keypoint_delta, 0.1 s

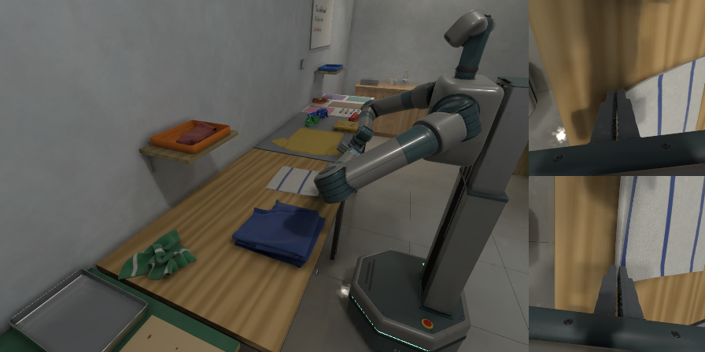R 378 694 1317, -47 88 8, -78 -45 44, 4. L 272 694 1095, -36 88 31, -83 -45 33, 4. Base. Camera 1479, 0 48 88, 100 1 0

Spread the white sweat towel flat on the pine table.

R509507495493497506501500502 L510507496492496500500501498 B500500500
